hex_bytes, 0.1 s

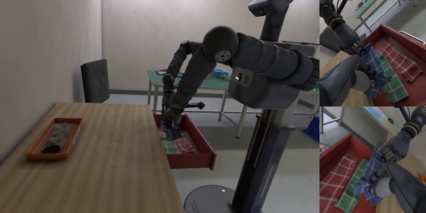R 100 443 988, 0 100 -2, 10 -2 -99, 1, tips 14 33 125, 22 48 125, 3 49 126, -13 47 122, -27 49 109. L 112 443 854, 0 100 2, 10 2 -99, 1, tips 15 -33 125, 21 -49 125, 3 -49 126, -13 -48 122, -27 -49 109. Base. Camera 1279, 3 36 93, 100 -9 0

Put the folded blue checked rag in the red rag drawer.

8147E88A6800800800FFF80080080080080080080080080080080080080080080081B7E78B4800800800FFF800800800800800800800800800800800800800800800800800800
